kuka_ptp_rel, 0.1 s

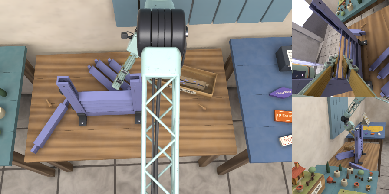R joints 13 62 80 29 84 86, 760 -3 267, -49 62 -61, 69 -16 -71, 16. Torso joints 209. Camera 215 -14 1428, 36 -8 -93, -22 -98 0

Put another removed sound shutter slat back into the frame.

PTP_REL {A1 1.66, A2 0.73, A3 -0.29, A4 2.37, A5 -1.57, A6 1.53}
